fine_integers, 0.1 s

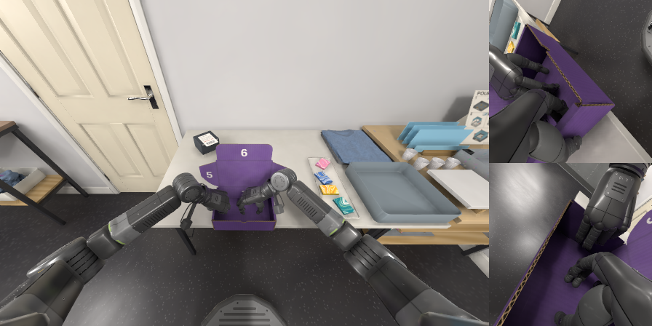R 451 -26 797, 0 1 -100, 10 99 1, 45, tips 15 17 124, 24 77 126, 6 77 125, -10 40 66, -22 39 59. L 450 113 812, 35 20 -92, 2 97 22, 6, tips 17 -36 123, 23 -58 123, 6 -57 121, -11 -47 60, -21 -41 51. Base. Head 0 41. Camera 88 1 1408, 73 0 -68, 0 -100 0
45111,-2598,79740,1571,31341,81,4456,1529,1739,12414,2398,7665,12556,623,7727,12532,-981,4024,6611,-2155,3921,5920,44975,11263,81223,841,27753,3096,619,1659,-3638,12330,2256,-5831,12268,556,-5683,12089,-1108,-4664,6010,-2147,-4126,5121,0,0,0,9,7208

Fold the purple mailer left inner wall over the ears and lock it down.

44917,-2841,78759,1551,31375,-17,5070,1429,1340,12514,2298,8065,12556,551,7802,12528,-982,4028,6590,-2137,3921,5921,45027,11147,81542,754,27800,2605,0,1865,-6800,10712,2138,-5012,11957,510,-5021,11731,-1104,-4549,5909,-2120,-4137,5123,-2,-13,-2,6,7207
